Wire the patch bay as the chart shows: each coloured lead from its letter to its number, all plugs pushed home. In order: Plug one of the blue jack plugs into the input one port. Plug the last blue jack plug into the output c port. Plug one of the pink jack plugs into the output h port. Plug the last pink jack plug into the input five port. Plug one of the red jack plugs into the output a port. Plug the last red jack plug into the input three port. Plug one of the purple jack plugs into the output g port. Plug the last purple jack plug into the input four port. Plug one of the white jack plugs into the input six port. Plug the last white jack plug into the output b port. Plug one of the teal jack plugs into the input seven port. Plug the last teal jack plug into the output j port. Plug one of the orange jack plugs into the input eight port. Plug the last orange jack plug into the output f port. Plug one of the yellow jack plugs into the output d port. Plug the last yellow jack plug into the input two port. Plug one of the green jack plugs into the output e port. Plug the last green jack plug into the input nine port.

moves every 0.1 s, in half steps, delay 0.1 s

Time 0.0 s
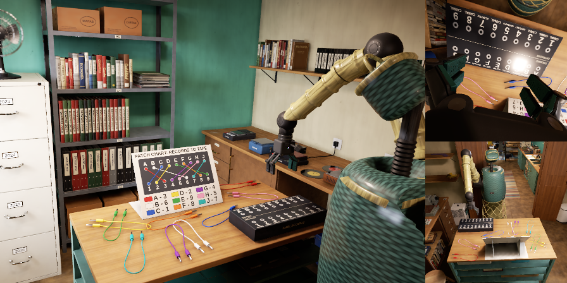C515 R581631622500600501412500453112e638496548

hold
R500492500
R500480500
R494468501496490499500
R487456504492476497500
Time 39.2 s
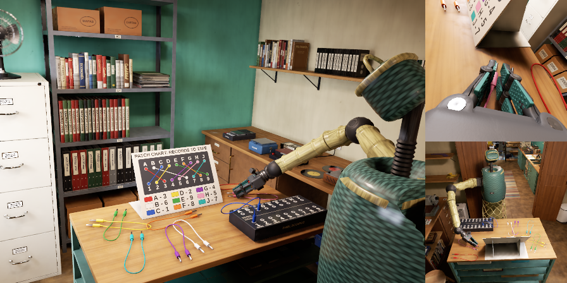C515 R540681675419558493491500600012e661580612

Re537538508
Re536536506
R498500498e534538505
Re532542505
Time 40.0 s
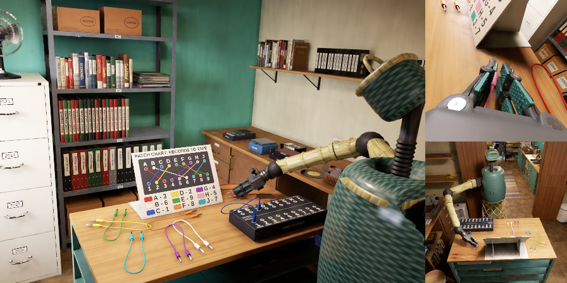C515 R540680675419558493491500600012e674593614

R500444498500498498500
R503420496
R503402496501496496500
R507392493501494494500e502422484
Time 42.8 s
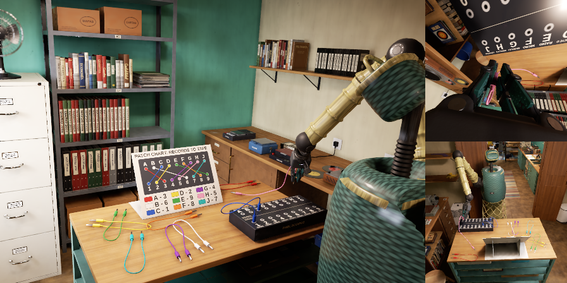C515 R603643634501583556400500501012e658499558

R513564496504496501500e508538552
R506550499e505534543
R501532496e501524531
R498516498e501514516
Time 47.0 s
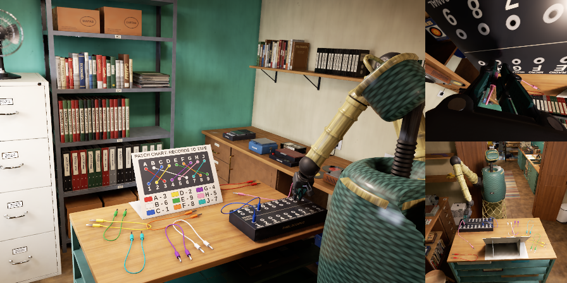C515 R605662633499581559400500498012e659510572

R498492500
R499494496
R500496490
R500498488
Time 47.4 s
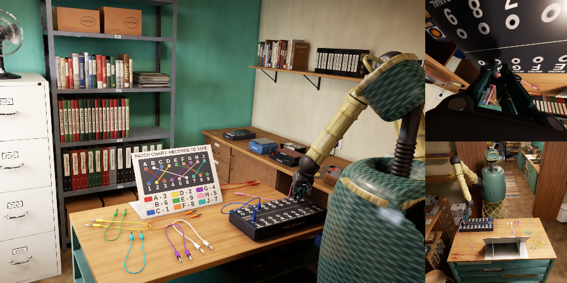C515 R604661633499582558400500498012e659509571

R499502492
R499504496
R500506498
R500508500
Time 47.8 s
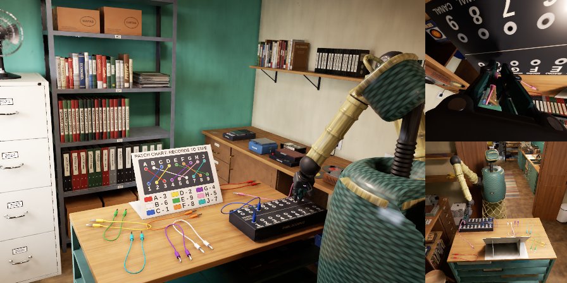C515 R604661631499582558400500498012e660510571

R500510500
R500512500
hold
hold
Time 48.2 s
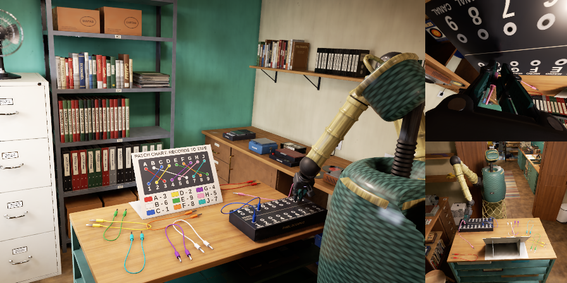C515 R604661631499581559400500498012e660510572

hold
R500506502
R500502502
R500498500
R500496502
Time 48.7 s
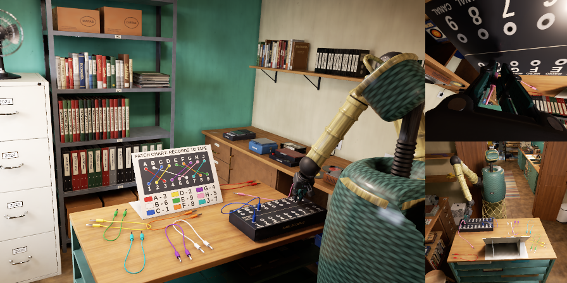C515 R604661631499581558400500498012e660510571

R501494508
R500496510
R498500510
R498500510
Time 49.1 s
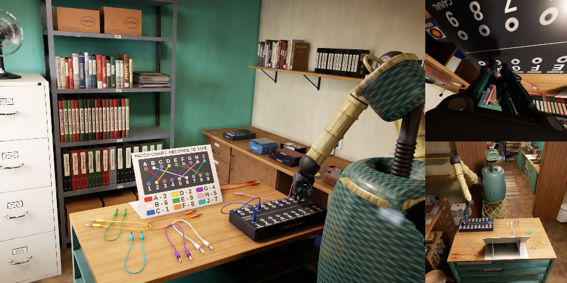C515 R605661633499582558400500498012e659510571

R500500510
R501502506
R500506502
R500508500
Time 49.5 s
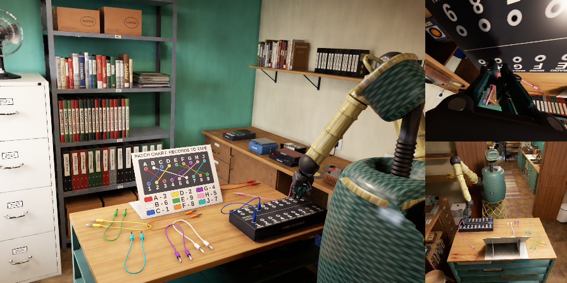C515 R605661635499582558400500498012e659510572

R500508498
R500510500
R500512500
hold
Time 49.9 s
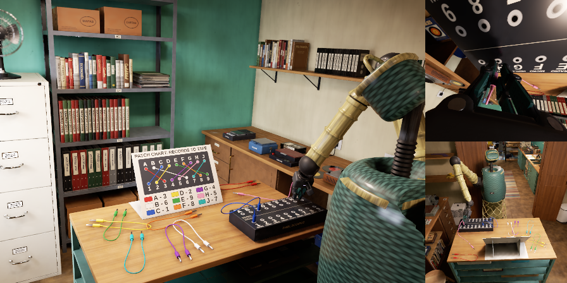C515 R605661635499581559400500498012e660511573

R500514500
hold
hold
R500512500
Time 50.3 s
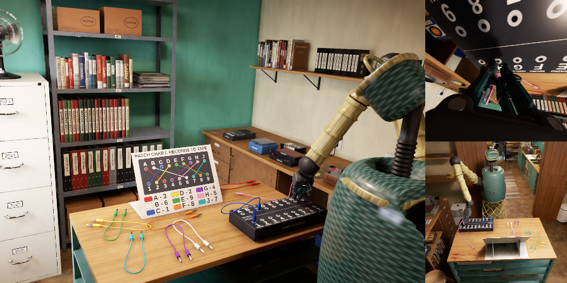C515 R605661635499581559400500498012e660511573

R500508500
R500504500e491496495
R500498500e489492492
R498496498e495494493
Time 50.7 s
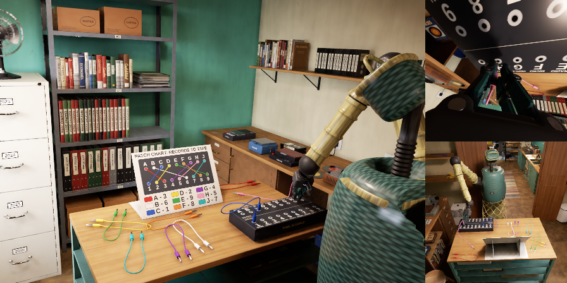C515 R605661635499581558400500498012e659510572

R499496494e499496494
R502496490e501496496
R500496488e502496498
R500500488
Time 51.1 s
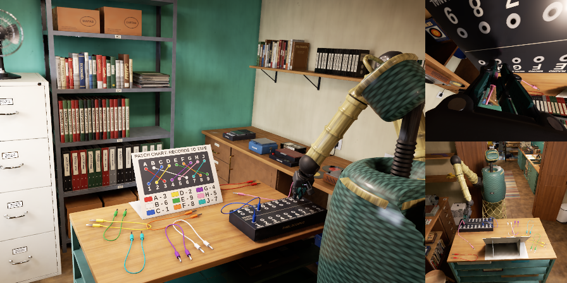C515 R605661633499582558400500498012e659509571

R500502488
R500500490
R500498490
R499502492
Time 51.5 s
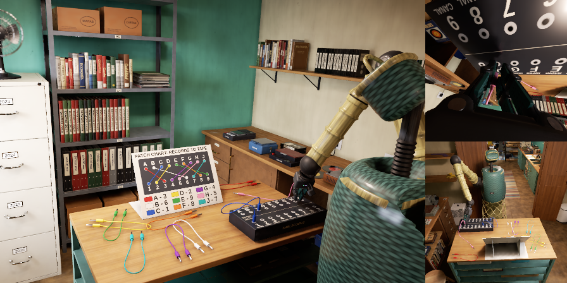C515 R605661631499582558400500498012e659509570

R499506496
R500508500
R500508500
R500510500
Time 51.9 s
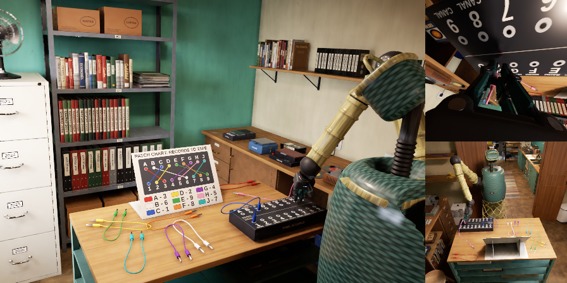C515 R605661630499581559400500498012e660510571

R500512500
hold
R500514502
hold
hold
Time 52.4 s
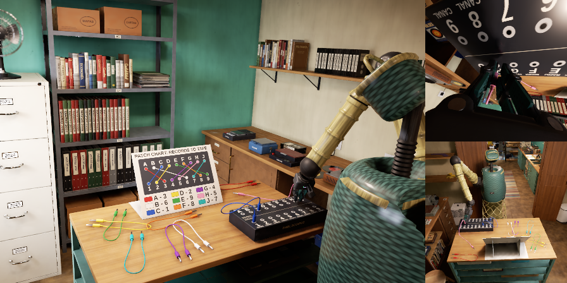C515 R604662630499581559400500498012e659510572

R500510502
R500506502
R500502500
R500498500
R502496502
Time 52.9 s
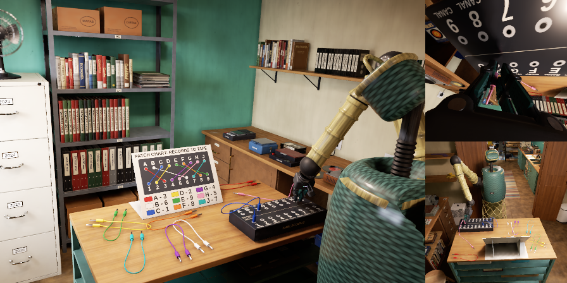C515 R605661630499581558400500498012e659509571

R501494506
R503496509
R504500511
R504500511
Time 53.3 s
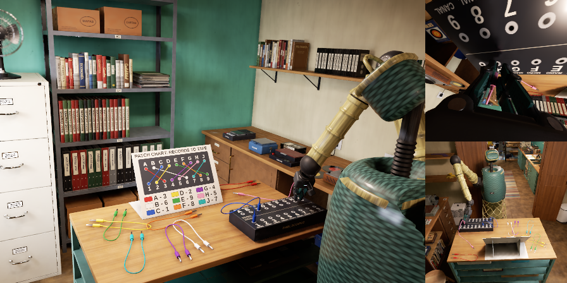C515 R605661632499582558400500498012e660509571

R503502509
R500504502
R498506500
R500508500
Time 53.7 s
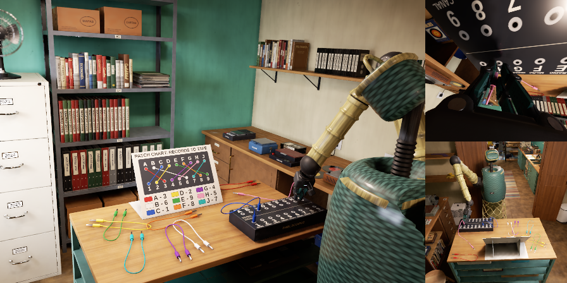C515 R605661633499581558400500498012e660510572

R500510500
R500512500
hold
hold
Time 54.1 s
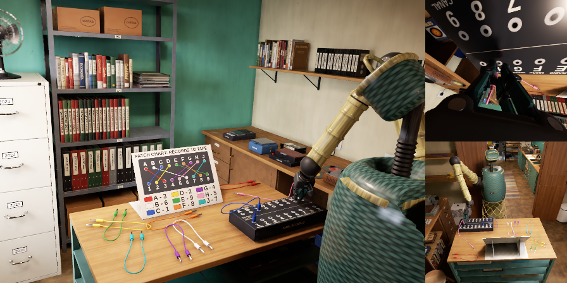C515 R605661633499581559400500498012e661511572

hold
R500508500
R500504500
R500498500
R500496500
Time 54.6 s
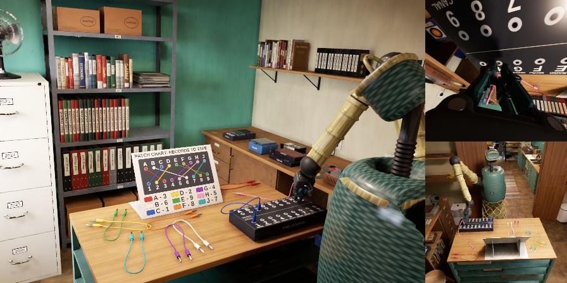C515 R605661633499581558400500498012e660510572

R494494499
R490496500
R488500500
R492504499
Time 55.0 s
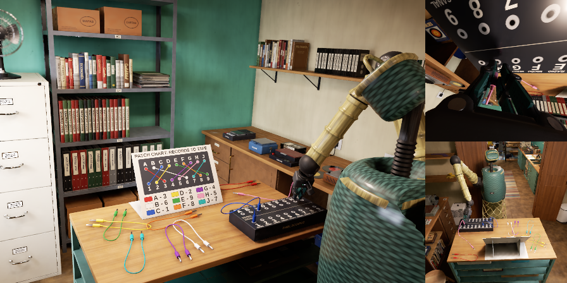C515 R604661633499582558400500498012e659510571

R498506500
R500506500
R500508500
R500510500
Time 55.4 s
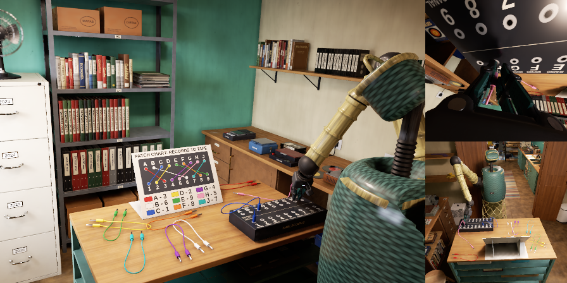C515 R604661633499581558400500498012e659510572

R500512500
R500514500
hold
hold
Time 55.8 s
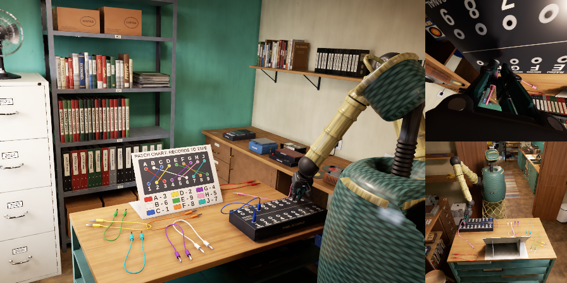C515 R603661633499581559400500498012e659511573

R500512500e492502499
R500506500e490498496
R500502500e497496495
R500498500e499494494
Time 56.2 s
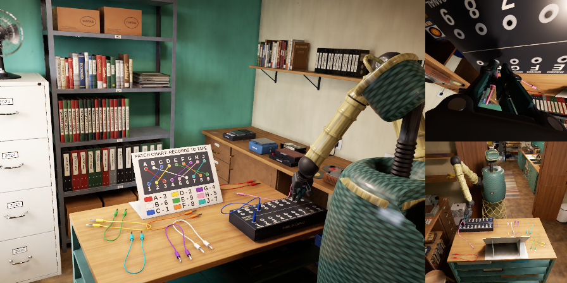C515 R603661633499581558400500498012e658510571

R502496498e503496494
R505496497e507496497
R507496493e508496499
R509498493
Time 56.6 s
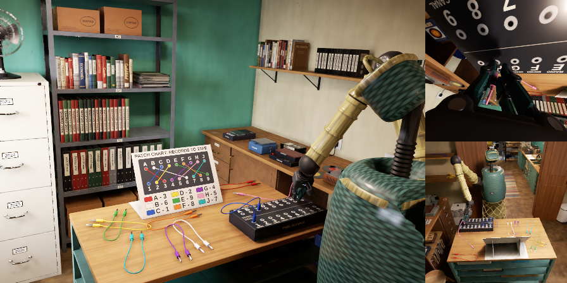C515 R605661632499582558400500498012e659509571

R507502495
R502506498
R500508500
R500508500
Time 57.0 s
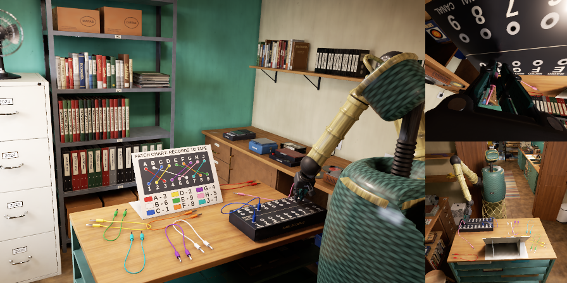C515 R605661632499581558400500498012e660510571

R500510500
R500512500
hold
hold
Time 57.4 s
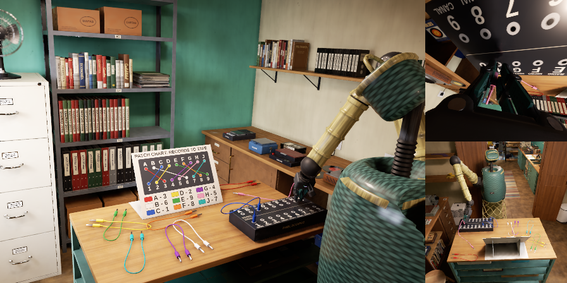C515 R605662632499581559400500498012e660510572

hold
R500508502
R500504502
R500498500
R500496500
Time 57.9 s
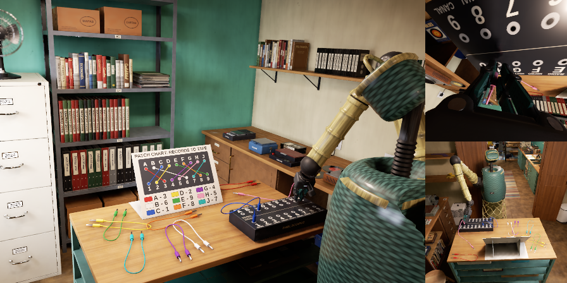C515 R605661632499581558400500498012e660510571

R496496501
R490496500
R488498498
R492502499
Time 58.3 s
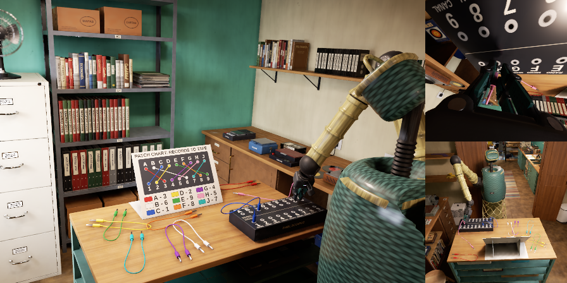C515 R604661632499582558400500498012e659509571

R496506499
R498508500
R500508500
R500510500
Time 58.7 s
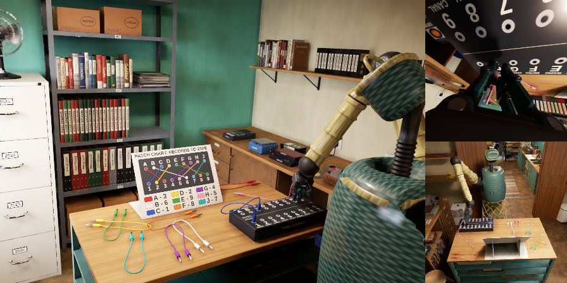C515 R604661632499581559400500498012e658510572

R500512500
hold
hold
hold
R500510502
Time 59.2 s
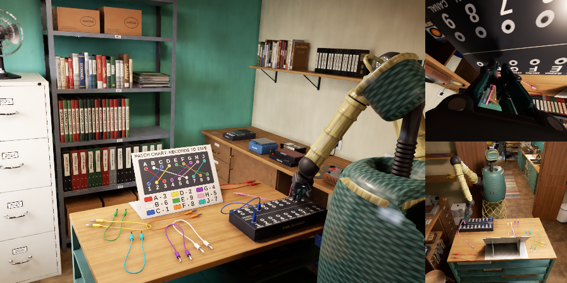C515 R603662632499581559400500498012e658510572

R500506502
R500502500
R500498500
R500494500
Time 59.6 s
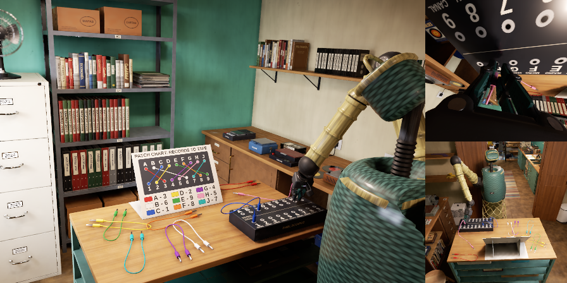C515 R604661632499582558400500498012e658510571

R500490500
R500490500
hold
R498498500
